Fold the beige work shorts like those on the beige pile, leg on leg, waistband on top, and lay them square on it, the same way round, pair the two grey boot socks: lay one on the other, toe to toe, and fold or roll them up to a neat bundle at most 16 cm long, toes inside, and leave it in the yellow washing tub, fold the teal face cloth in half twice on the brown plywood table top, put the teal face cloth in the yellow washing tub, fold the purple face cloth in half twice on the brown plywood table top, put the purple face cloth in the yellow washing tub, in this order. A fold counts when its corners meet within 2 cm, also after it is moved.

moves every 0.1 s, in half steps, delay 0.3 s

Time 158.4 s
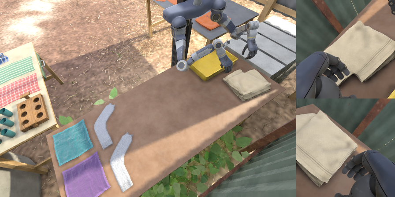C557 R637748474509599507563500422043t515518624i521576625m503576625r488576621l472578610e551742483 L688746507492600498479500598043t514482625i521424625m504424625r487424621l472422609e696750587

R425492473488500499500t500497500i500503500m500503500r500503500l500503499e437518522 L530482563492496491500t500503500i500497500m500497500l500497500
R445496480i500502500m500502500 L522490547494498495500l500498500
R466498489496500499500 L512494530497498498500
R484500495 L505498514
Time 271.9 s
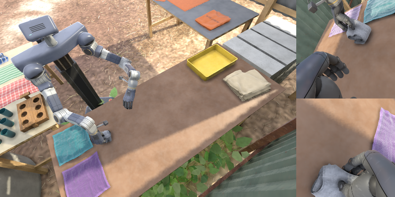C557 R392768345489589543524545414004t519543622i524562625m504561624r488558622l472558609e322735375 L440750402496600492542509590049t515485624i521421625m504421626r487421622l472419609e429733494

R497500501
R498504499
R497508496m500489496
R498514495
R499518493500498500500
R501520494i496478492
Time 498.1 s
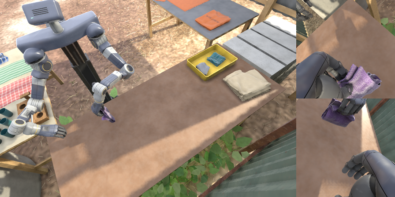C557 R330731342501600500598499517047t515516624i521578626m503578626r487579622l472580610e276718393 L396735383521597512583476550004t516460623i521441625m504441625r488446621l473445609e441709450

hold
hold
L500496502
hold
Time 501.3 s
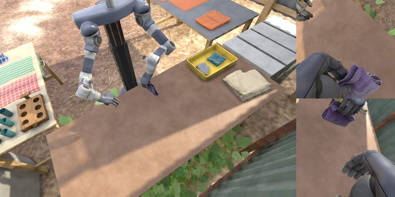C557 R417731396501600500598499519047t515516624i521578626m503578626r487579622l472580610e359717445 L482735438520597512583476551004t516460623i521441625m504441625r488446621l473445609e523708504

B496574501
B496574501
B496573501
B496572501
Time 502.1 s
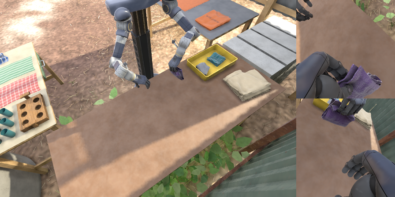C557 R472731431500600500598500519047t515516624i521578626m503578626r487579622l472580610e414717480 L537735474520597512583476551004t516460623i521441625m504441625r488446621l473445609e577708540

B497562501
B497559501
B497556501
B497552501
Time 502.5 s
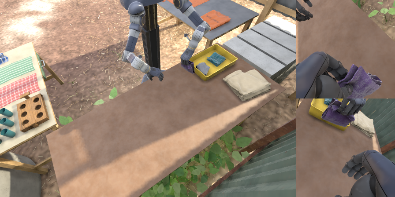C557 R500731449500600500598500520047t515516624i521578626m503578626r487579622l472580610e445717499 L564735492520597512582476551004t516460623i521441625m504441625r488446621l473445609e608708560

B497549501
B498545500
B498541500
B498536501
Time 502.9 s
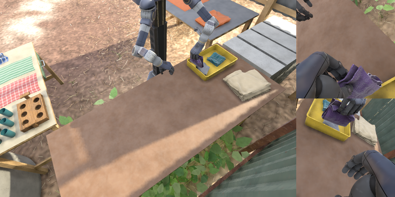C557 R520731462500600500598500520047t515516624i521578626m503578626r487579622l472580610e464717512 L584735505520597512582476552004t516460623i521441625m504441625r488446621l473445609e627708573

B499532501
B499528500
B499523500
B499518501
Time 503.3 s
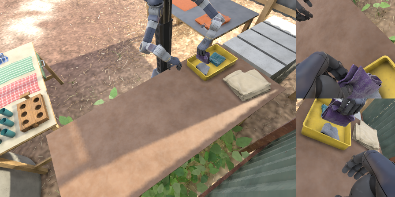C557 R532731470500600500598500520047t515516624i521578626m503578626r487579622l472580610e475717519 L597735513520597512582476552004t516460623i521441625m504441625r488446621l473445609e638708581

B499514501
B499509500
hold
hold
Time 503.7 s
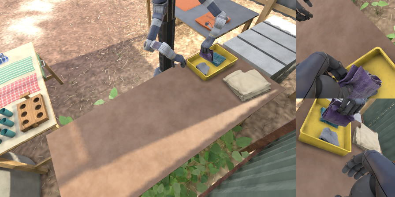C557 R541731476500600500598500520047t515516624i521578626m503578626r487579622l472580610e486717526 L605735519520597513582476552004t516460623i521441625m504441625r488446621l473445609e648708587

hold
hold
hold
hold
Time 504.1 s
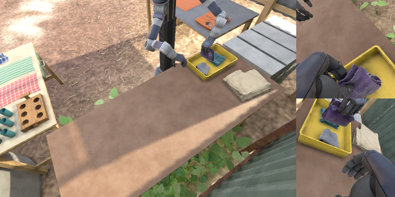C557 R541731476501600500598500520047t515516624i521578626m503578626r487579622l472580610e486717526 L606735519520597513582476552004t516460623i521441625m504441625r488446621l473445609e649708588

L506498508
L510498509
L520500513
L529500519
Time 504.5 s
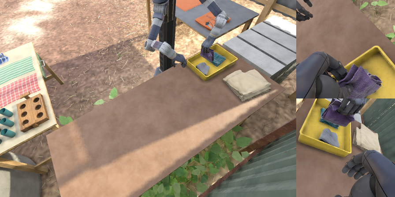C557 R541731476500600500598500520047t515516624i521578626m503578626r487579622l472580610e486717526 L606735519520597513582476552004t516460623i521441625m504441625r488446621l473445609e649708588

L539500525
L546500531
L552500532
L556500533
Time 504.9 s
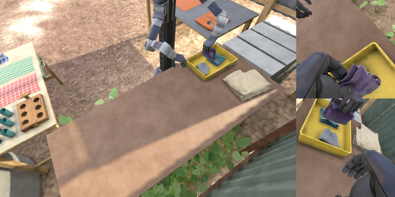C557 R541731476501600500598499520047t515516624i521578626m503578626r487579622l472580610e486717526 L611735522520597513582476552004t516460623i521441625m504441625r488446621l473445609e650709591

L554502533
L550502532
L548502532e517500533
L547502529500498500500
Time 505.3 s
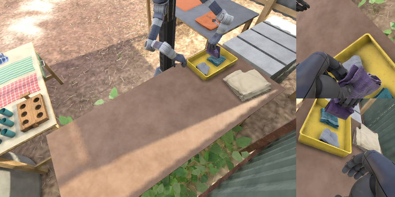C557 R541731476501600500598499520047t515516624i521578626m503578626r487579622l472580610e486717526 L622735529520597512582477552004t516460623i521441625m504441625r488446621l473445609e654711599

L545504529
L541504526502500498500
L538504523
L536504523
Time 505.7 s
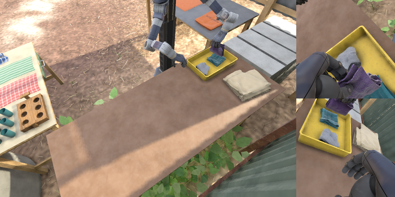C557 R541731476501600500598500520047t515516624i521578626m503578626r487579622l472580610e486717526 L634736536520597512582477553004t516460623i521441625m504441625r488446621l473445609e658713608

L536506523500498500500
L534508522
L532514522
L532518520
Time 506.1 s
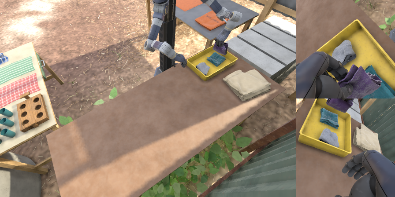C557 R541731476500600500598500520047t515516624i521578626m503578626r487579622l472580610e486717526 L641737540520597513582476552004t516460623i521441625m504441625r488446621l473445609e658713612

L530522519t502485494
L529524519
L525526516
L520524513
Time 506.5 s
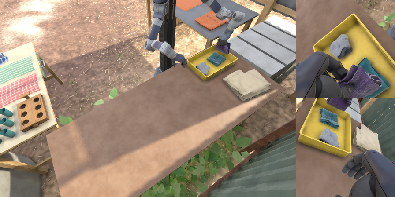C557 R541731476500600500598500520047t515516624i521578626m503578626r487579622l472580610e486717526 L648741544520597513581476553004t516460623i521441625m504441625r488446621l473445609e659715617

L514524509
L507524506e498502510
L503524505
L502522502
